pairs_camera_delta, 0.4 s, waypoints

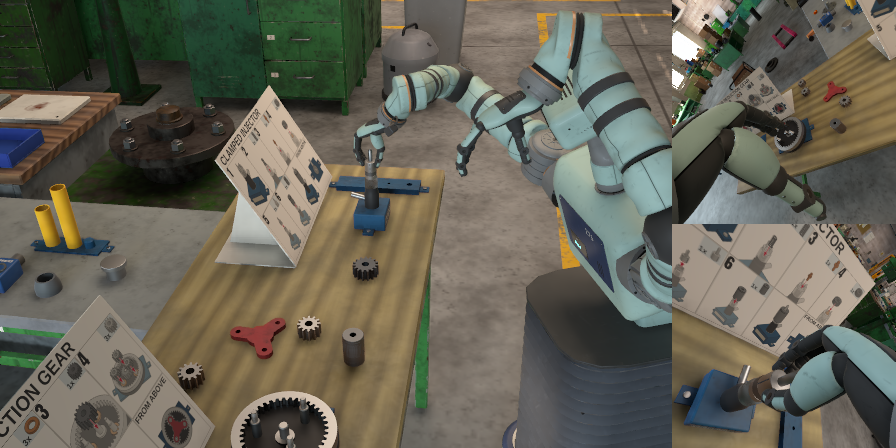R 76 -140 1571, 7 84 53, -82 -25 51, 20, tips 12 22 104, 18 54 105, 3 55 105. L 235 -92 1037, 6 85 53, 99 -13 11, 81, tips 13 10 103, 18 -89 104, 3 -90 105. Base. Camera 880, -5 -84 -53

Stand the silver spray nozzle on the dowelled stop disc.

R: position x=+1 y=+1 z=+0 rotation rx=-0.1 ry=-0.7 rz=-0.5 grip=+4 thumb thumb_x=+0 thumb_y=-2 thumb_z=+0 index index_x=+0 index_y=+1 index_z=+0 middle middle_x=+0 middle_y=+1 middle_z=+0 | base forward=+0 left=+0 turn_left=+0.0
